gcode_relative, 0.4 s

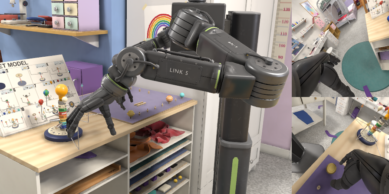R 335 -231 74, -38 -20 -90, 41 84 -36, 32, tips 13 9 104, 13 69 105, 6 37 62, -8 34 55, -18 33 49. L 287 470 217, 0 0 -100, -99 -17 0, 81, tips 13 10 103, 18 -89 104, 3 -90 105, -11 -90 102, -24 -88 86. Base. Camera 57 1223 525, 13 -95 -27, -99 -14 2

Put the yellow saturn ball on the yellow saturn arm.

T1 G91 G1 X-7.3 Y4.3 Z-12.4 A0.0 B0.0 C0.0 S31.3
